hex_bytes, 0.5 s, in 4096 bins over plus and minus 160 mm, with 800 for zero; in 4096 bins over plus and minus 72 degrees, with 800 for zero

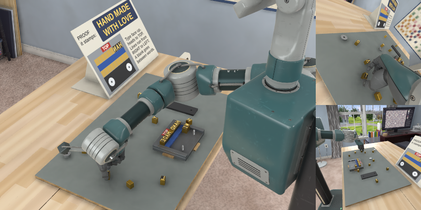R -156 845 847, 1 100 2, 4 -2 100, 16, tips 15 25 125, 15 69 126, 6 44 74, -10 40 66, -21 39 60. Camera 885, 0 58 82, 100 0 0

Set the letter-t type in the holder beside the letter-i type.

7FD7FC815800800800E737FE84D8008017C9801800800800800800800800800800
